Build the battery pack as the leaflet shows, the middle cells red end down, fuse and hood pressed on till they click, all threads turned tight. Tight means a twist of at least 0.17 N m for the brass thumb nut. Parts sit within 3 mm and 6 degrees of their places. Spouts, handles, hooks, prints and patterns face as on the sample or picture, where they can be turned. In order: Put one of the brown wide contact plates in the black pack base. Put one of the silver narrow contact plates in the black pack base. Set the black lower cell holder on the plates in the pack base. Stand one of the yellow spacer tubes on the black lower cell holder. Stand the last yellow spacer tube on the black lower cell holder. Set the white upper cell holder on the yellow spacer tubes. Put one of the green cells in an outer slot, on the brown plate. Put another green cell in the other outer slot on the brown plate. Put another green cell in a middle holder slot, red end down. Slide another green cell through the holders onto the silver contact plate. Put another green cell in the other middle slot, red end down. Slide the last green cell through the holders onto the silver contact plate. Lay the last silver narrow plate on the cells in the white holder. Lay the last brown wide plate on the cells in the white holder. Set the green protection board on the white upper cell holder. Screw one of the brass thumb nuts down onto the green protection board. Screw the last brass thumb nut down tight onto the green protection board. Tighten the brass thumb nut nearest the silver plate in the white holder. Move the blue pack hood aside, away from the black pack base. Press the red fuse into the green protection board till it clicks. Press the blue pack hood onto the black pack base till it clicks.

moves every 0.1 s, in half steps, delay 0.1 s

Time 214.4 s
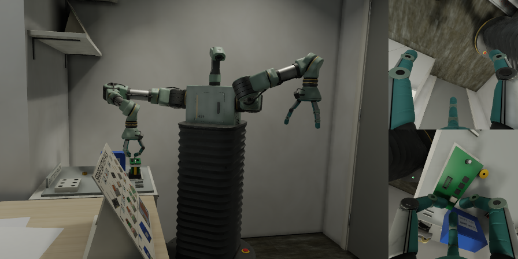C508 R421592652500600501402501480025t500479632i518511632m482510633e384513708 L616535582500600500407500536142t500582647i571459647m429459647e551502589

R480474440499558502500
R470484416499580502500
R466506402499592502500
R466530405499592502500
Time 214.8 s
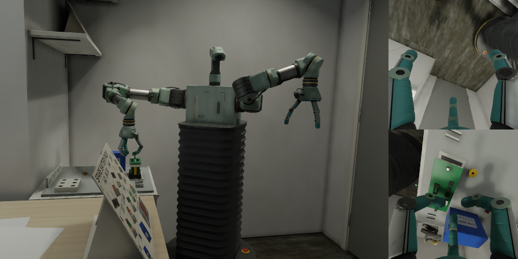C508 R419589645500600500400500504033t500476632i521513632m479512633e384512703 L616535582500600500407500536142t500582647i571459647m429459647e551502589

R473560425499574502500e514530428
R482582447499554502500
R491586471497530500500
R497576488
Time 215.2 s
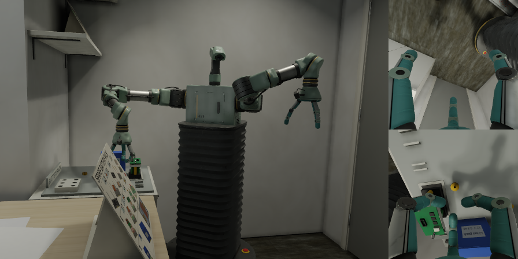C508 R414596631500600501411500546033t500476632i522513632m479512633e386516692 L616535582500600500407500536142t500582647i571459647m429459647e551501589

R500552497
R500530500
R502516501
hold
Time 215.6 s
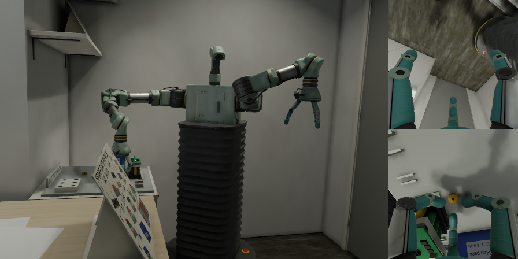C508 R413607629500600500414500552033t500476632i522513632m479512633e387521689 L616535582500600500407500536142t500582647i571459647m429459647e551502589

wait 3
R500498503
hold
hold
R500512503
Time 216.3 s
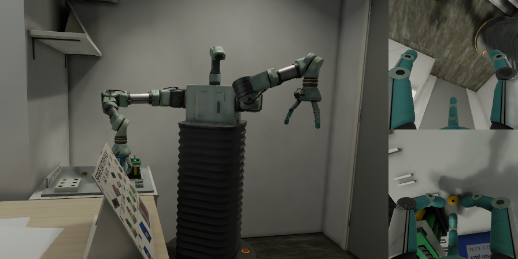C508 R413608629500600500414500552033t500476632i522513632m479512633e387522689 L616535582500600500407500536142t500582647i571459647m429459647e552501589

R500524503
R500532503
R502528501t500505500i497498500m504498499
R502520501t500506500i492495500m505497499
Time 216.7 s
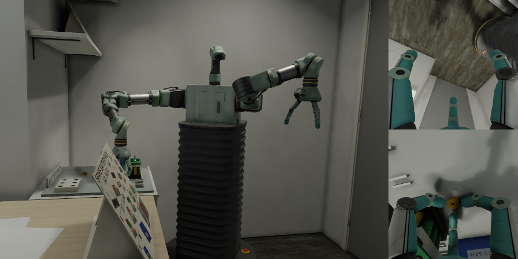C508 R413612630500600500414500552033t500476632i522513632m479512633e387524689 L616535582500600500407500536142t500582647i571459647m429459647e552502589

Ri496498500m505497500
R502504501t500504500i496497500m504498500
Ri497498500m504498500
Rt500499499i498499499m502499499
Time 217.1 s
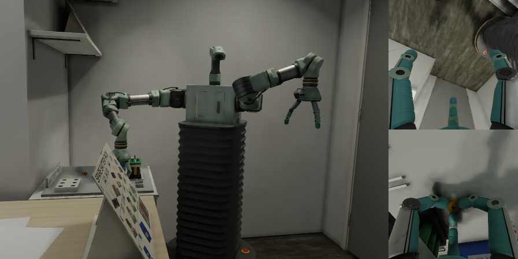C508 R413614630500600500414500552021t500482633i516509633m484509633e387525688 L616535582500600500407500536142t500582647i571459647m429459647e551501589

Rt500502497i494497496m505497496
Rt500505496i491495493m509494493
Rt500507496i489494493m510494493
Rt500504498i494496496m506496496
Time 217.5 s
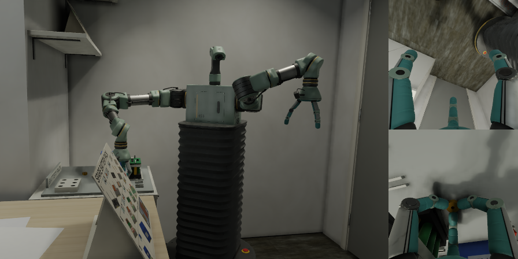C508 R413614630500600500414500552019t500482631i515509631m485508631e387525688 L616535582500600500407500536142t500582647i571459647m429459647e551502589

hold
hold
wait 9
R502472501
R502446501
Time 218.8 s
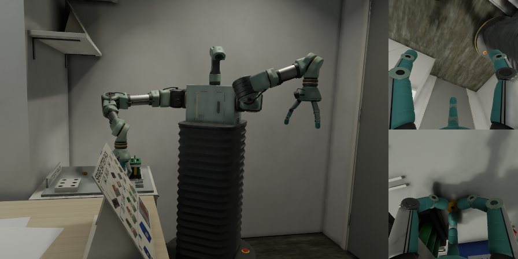C508 R413614630500600500414500552019t500482631i515508632m485508631e387525688 L616535582500600500407500536142t500582647i571459647m429459647e551501589

R504408501500494500500
R506386502500486500500
R514386505502466501500
R520400507502448501500
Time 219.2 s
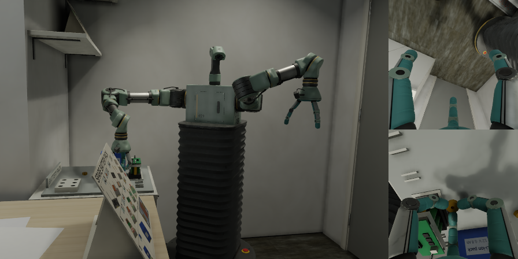C508 R413601630500600499412500548019t500482631i515508632m485508631e386520690 L616535582500600500407500536142t500582647i571459647m429459647e551501589

R526428509502424501500
R531450508500406500500
R536468509500394500500e508466486
R537476510500388500500t500505497i493495495m507496496
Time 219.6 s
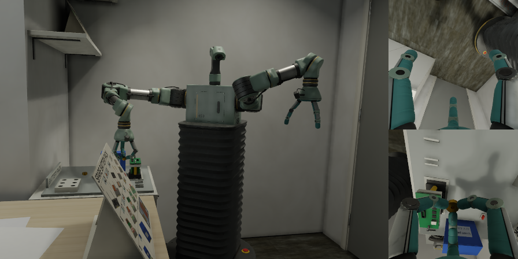C508 R417590631500600500400500510019t500482631i515508632m485508631e386512691 L616535582500600500407500536142t500582647i571459647m429459647e552502589

R539478511503386500500t500506497i492494494m508495495
R537478510502386501500t500507496i491493493m509494494
R539478511501388498500
R537482510500390500500
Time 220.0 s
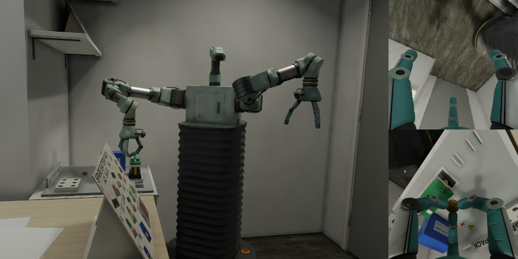C508 R423587632500600500413500450019t500482632i515508631m485508631e388507690 L616535582500600500407500536142t500582647i571459647m429459647e552502589

R534484511501398498500
R530490510500408500500
R524500508500428500500
R516510505500448500500
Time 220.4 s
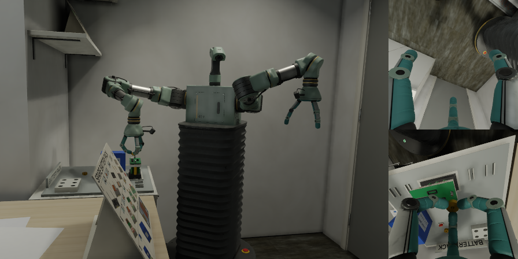C508 R429585633500600500457500410019t500482632i515508631m485508631e389504687 L616535582500600500407500536142t500582647i571459647m429459647e552502589

R510514503500470500500t500505497i493494495m507495496
R506514502t500504498i495495496m506496497
R503510502
hold
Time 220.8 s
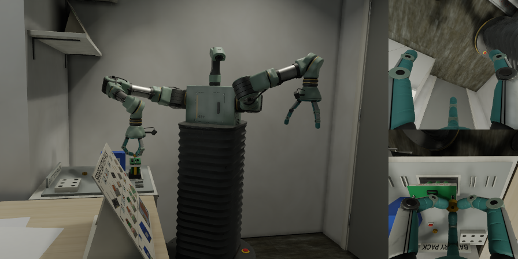C508 R430587634500600500469500405019t500481632i515508632m485508632e389504686 L616535582500600500407500536142t500582647i571459647m429459647e552502589

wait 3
R502498501
hold
hold
R500500500503500500500
R500502500509500502500
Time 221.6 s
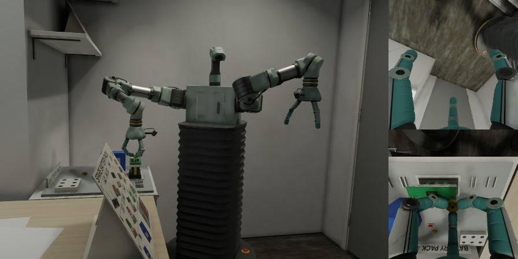C508 R430588634500600500469500405019t500481632i515508632m485508632e389505686 L616535582500600500407500536142t500582647i571459647m429459647e552502589

R500504500512500501500
R502504501
R502506501
R500508503
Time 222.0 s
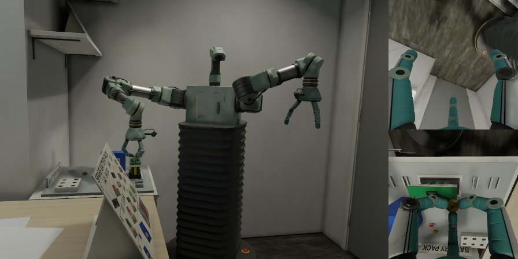C508 R430589633500600505469505405019t500481632i515508632m485508632e390504683 L616535582500600500407500536142t500582647i571459647m429459647e552502589

R500510503
R500512503
R500512503
R502512501
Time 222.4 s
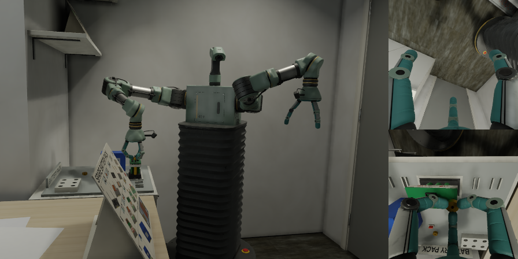C508 R430591634500600505469505405019t500481632i515508632m485508632e390506682 L616535582500600500407500536142t500582647i571459647m429459647e552502589

R502510501
R502508501
hold
hold
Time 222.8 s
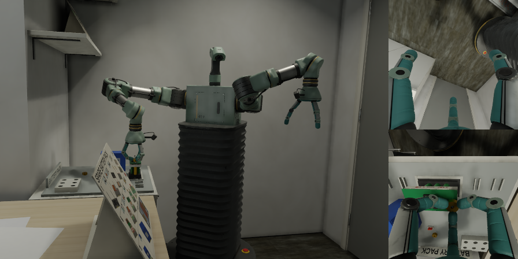C508 R430593633500600505469505405019t500481632i515507631m485508632e390507682 L616535582500600500407500536142t500582647i571459647m429459647e552502589

hold
R502498504494548501500t500506496i493495495m507495495
R502498504489598502500t500508495i491494494m509493493
R501498506488640503500t500510494i489492492m511492491
R501498506493656502500t500511493i487491490m513491489e491524516
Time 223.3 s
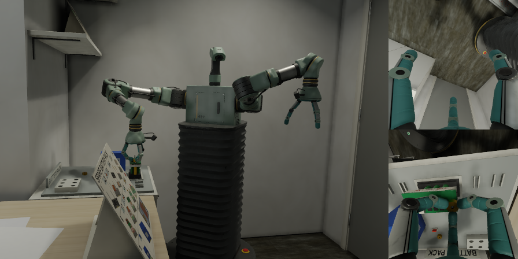C508 R430593634500600503452503412019t500481632i515508632m485508632e389508684 L616535582500600500407500536142t500582647i571459647m429459647e552502589

R500498503496660502500t500512492i485490488m515490488
R502498504500662500500
R502498504500662500500m514490488
R502498504500662500500t500511493i486490489
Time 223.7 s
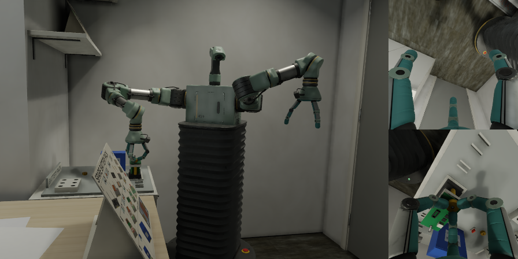C508 R430593634500600500401500489019t500482631i515508632m485508632e388513687 L616535582500600500407500536142t500582647i571459647m429459647e552502589

R502498504499662502500
R503498502499662502500
R503498502499662502500
R503498502500664500500
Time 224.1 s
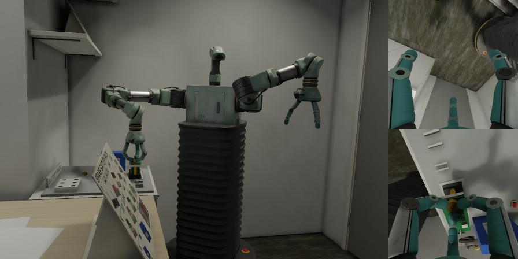C508 R430593634500600500421500561019t500482631i515508632m485508632e387517688 L616535582500600500407500536142t500582647i571459647m429459647e552502589

R503498502500664500500
R504498501500662500500e500528500
R504498501500662500500i486491489m513490489
R503498500500662500500
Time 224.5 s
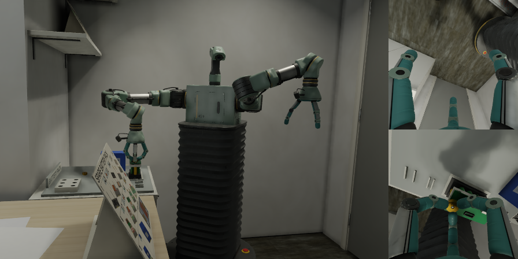C508 R430593634500600500498500600019t500482631i515508632m485508632e387522689 L616535582500600500407500536142t500582647i571459647m429459647e552502589

R503498500500662500500
R503498500500662500500
R503498500500662500500e504526495
R503498500500662500500
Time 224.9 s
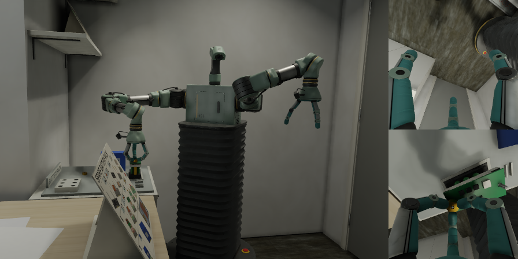C508 R430593634500600500576500566019t500482631i515508632m485507632e387527689 L616535582500600500407500536142t500582647i571459647m429459647e551502589

R501498498500662500500
R500498500500662500500
R500498500500662500500
R500498500499662502500
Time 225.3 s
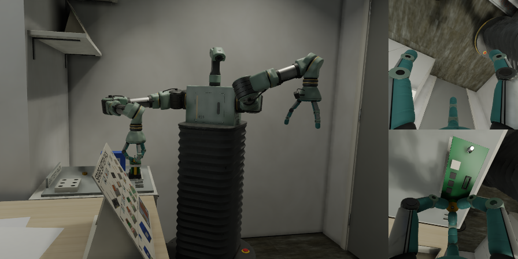C508 R430593634500600500599500484019t500482631i515508632m485507632e387531689 L616535582500600500407500536142t500582647i571459647m429459647e552502589

R500498500500662500500t500510494i487491490
R499498502500646500500t500508495i490493492m510493492
R500498503500566500500t500503499i497497498m504497498
R500498503500470500500t500499500i501500500m499500500
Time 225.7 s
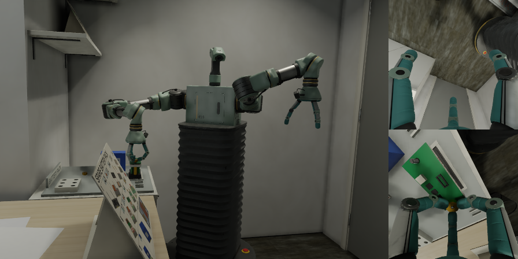C508 R430593633500600500551500414019t500482632i515508632m485507632e388537690 L616535582500600500407500536142t500582647i571459647m429459647e552502589

R503498502500390500500t500498500i502501500m498501500
R503498502500352500500t500497500i502501500m498501500
R502498504500340500500m499501500
R502498504500338500500
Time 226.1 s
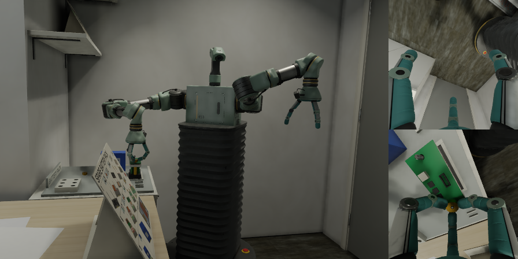C508 R430593634500600500575500434023t500479632i516509632m483508632e388535690 L616535582500600500407500536142t500582647i571459647m429459647e552502589

R500498503500338500500e498460493
R500498503500338500500t500501500
R500496503500338500500i501501500m499501500
R500498503500338500500
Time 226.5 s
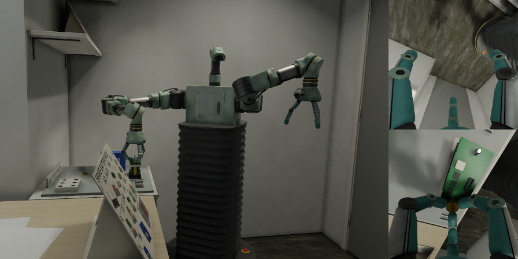C508 R430593634500600500599500515024t500478632i517509632m482508632e387529689 L616535582500600500407500536142t500582647i571459647m429459647e552502589

R502498504500338500500i501501500m499502500
R500498503500338500500
R500496503500338500500t500499500
R500496503500338500500t500499500
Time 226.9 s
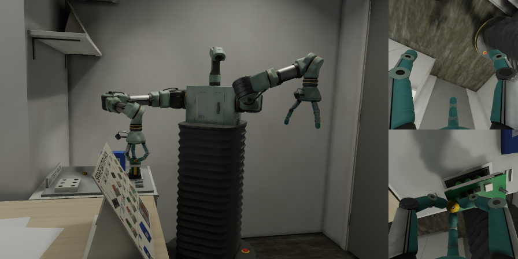C508 R430593634500600500551500586026t500479632i518510632m482510632e387525689 L616535582500600500407500536142t500582647i571459647m429459647e551502589

R500496503500338500500
R499498502500338500500t500500501
R499498502500338500500e504466488 Le498506499
R500498500500338500500
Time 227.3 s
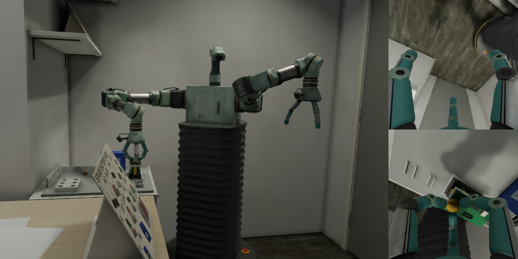C508 R430593634500600500466500594026t500478632i518510632m481510632e387520688 L616535582500600500407500536142t500582647i571459647m429459647e552502589

R500496500500336500500
R500496500500336500500
R500498500500338500500
R500498500500338500500
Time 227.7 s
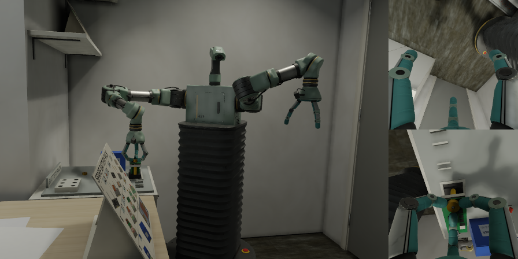C508 R430593634500600500406500533026t500479633i518510632m481510632e387515687 L616535582500600500407500536142t500582647i571459647m429459647e552502589

R502498501500338500500
R502496501500338500500
R502496501500338500500
R503496500500338500500e510468483
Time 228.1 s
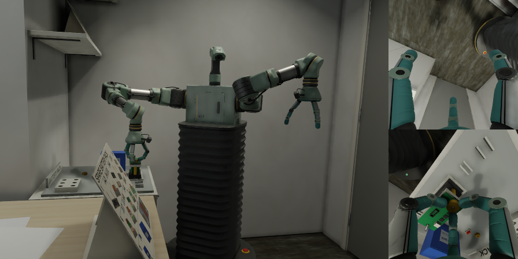C508 R430593634500600500414500448026t500479633i518510632m481510632e388511686 L616535582500600500407500536142t500582647i571459647m429459647e552502589

R503498500500338500500
R503498500500346500500
R502498501500386500500
R502498501500434500500
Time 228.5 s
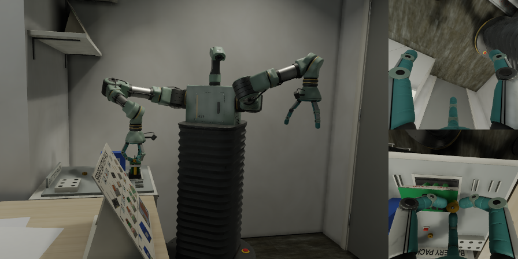C508 R430593633500600500485500401026t500479633i518510632m481510632e389506684 L616535582500600500407500536142t500582647i571459647m429459647e552502589

hold
hold
hold
hold
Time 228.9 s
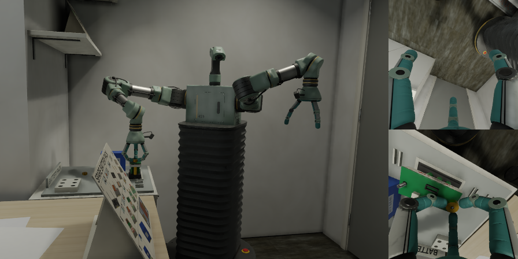C508 R430593633500600500513500401026t500478633i518510632m481510632e390505684 L616535582500600500407500536142t500582647i571459647m429459647e552502589

R500498503499548502500t500501500m501500500
R500498503499596502500t500507496i491495495m509495495
R500498503500638500500t500516490i481489485m519489485
R500496503500652500500t500522484i474485475m526485475
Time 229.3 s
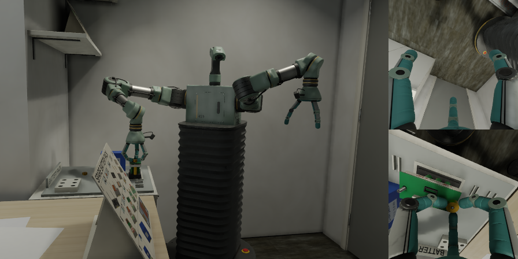C508 R430593633500600500486500401019t500481631i515508630m485509631e389507684 L616535582500600500407500536142t500582647i571459647m429459647e552502589

R500496503500656500500t500522483i474485474m526485474
R500496503500658500500e494524508
R500496503499658502500t500520484i474486475m525485475
R500498503499658502500t500518486i476487478m523485478
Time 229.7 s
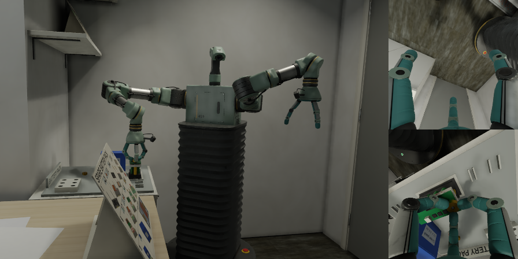C508 R430593634500600500423500436019t500482632i515508631m485510631e388510685 L616535582500600500407500536142t500582647i571459647m429459647e552502589

R502498504499658502500t500516488i478488482m520487482
R502498504498660499500t500514489i481489484m518488484
R502498504498660499500t500513491i482490486m517489486
R502498504500660500500t500512491i483491487m515489487
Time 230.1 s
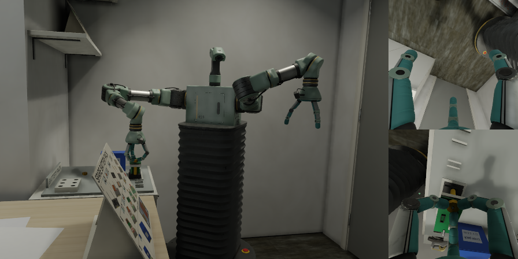C508 R430593634500600500401500517019t500482632i515508631m485510631e388514687 L616535582500600500407500536142t500582647i571459647m429459647e552502589

R502498504500658500500t500511492i484492488m514490488e499522502
R502498504500658500500
R505498504500658500500i485492489m514490489
R505498504500658500500
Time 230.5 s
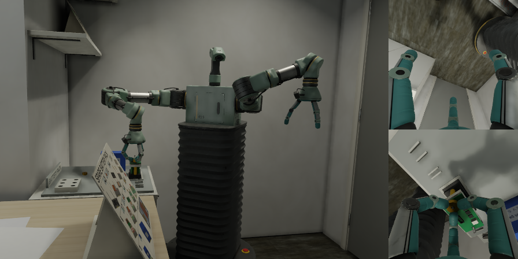C508 R430593634500600500449500586019t500482632i515508631m485509631e387519688 L616535582500600500407500536142t500582647i571459647m429459647e552502589

R503498502500658500500
R503498502500658500500
R503498502500658500500
R504498501500660500500
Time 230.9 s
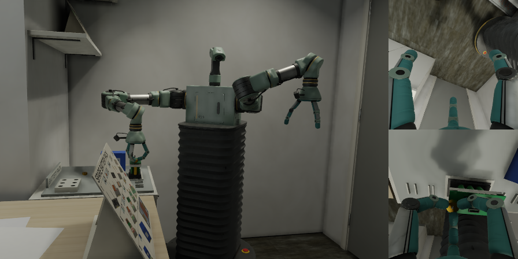C508 R430593634500600500531500595019t500482632i515508631m485509631e387523689 L616535582500600500407500536142t500582647i571459647m429459647e552502589

R503498500500660500500
R503498500500660500500
R503498500500658500500
R503498500500658500500
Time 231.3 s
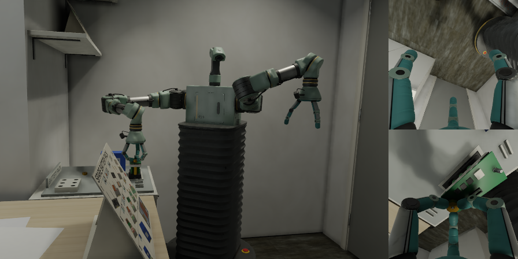C508 R430593634500600500593500538019t500482632i515508631m485509631e387529690 L616535582500600500407500536142t500582647i571459647m429459647e552502589

R501498498500658500500e505526496
R500498500500658500500
R500498500500658500500
R500498500500642500500t500509494i488494492m510492492
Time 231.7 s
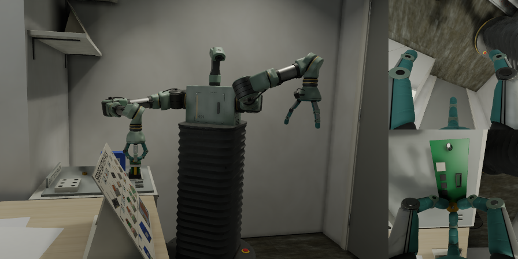C508 R430593634500600500589500454019t500482632i515508631m485509631e387533690 L616535582500600500407500536142t500582647i571459647m429459647e552502589

R502498501500564500500t500503498i496498497m504497497
R502498501500470500500t500499500i501500500m499500500
R502498501500392500500t500498500i502501500m498501500
R502498501500356500500t500498500
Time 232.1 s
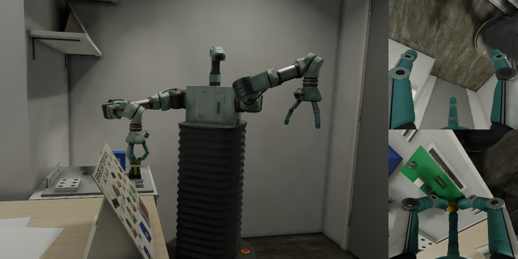C508 R430593634500600500557500418020t500481632i515508631m485509631e388536690 L616535582500600500407500536142t500582647i571459647m429459647e552502589

R500498503500344500500
R502498504500342500500
R502496504500342500500
R502496504500342500500t500499500
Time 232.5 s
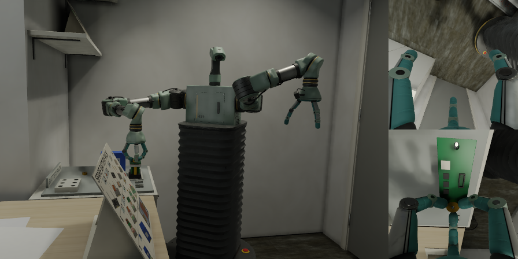C508 R430594634500600500599500484023t500479632i517509631m483510631e387532690 L616535582500600500407500536142t500582647i571459647m429459647e552502589

R500496503500342500500e499462492
R500498503500342500500
R500498503500342500500i501501501m499501501
R500498503500342500500
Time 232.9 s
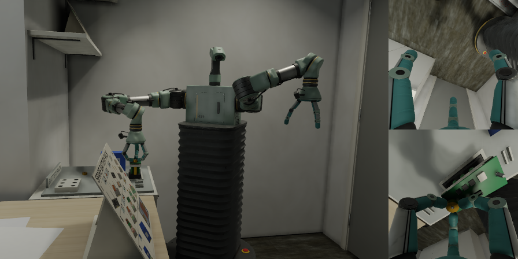C508 R430593634500600500576500564024t500479632i517509631m483510631e387526689 L616535582500600500407500536142t500582647i571459647m429459647e552502589

R500496503500342500500t500500501
R500496503500342500500i501501501m499500501
R499496502500342500500
R499498502500342500500
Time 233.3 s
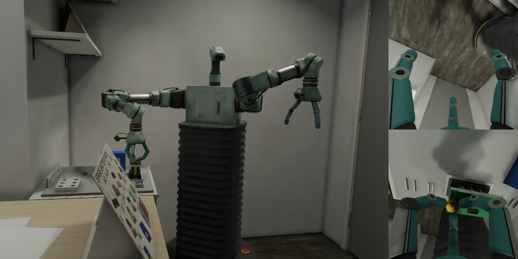C508 R430593634500600500501500600026t500478633i518510632m482511632e387522688 L616535582500600500407500536142t500582647i571459647m429459647e552502589

R500498500500342500500
R500498500500342500500e504468488
R500496500500342500500
R500496500500340500500
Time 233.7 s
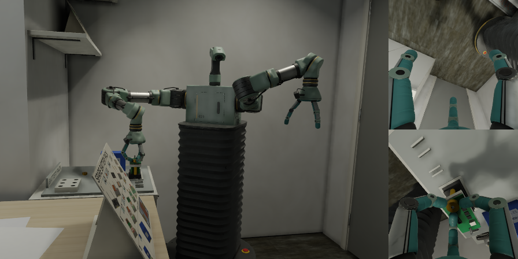C508 R430593634500600500425500566026t500479633i518510633m482510633e387518687 L616535582500600500407500536142t500582647i571459647m429459647e552502589

R502498501500340500500
R502498501500342500500
R502498501500342500500
R502498501500342500500
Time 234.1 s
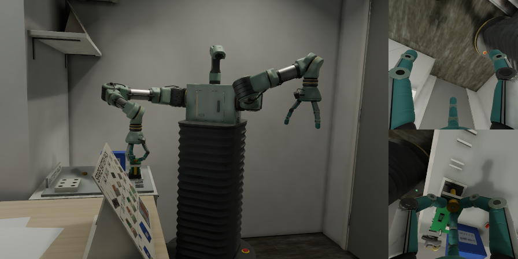C508 R430593634500600500401500486026t500479633i518510633m482510633e388512686 L616535582500600500407500536142t500582647i571459647m429459647e552502588

R502498501500342500500
R502496501500342500500
R503496500500342500500
R503496500500350500500
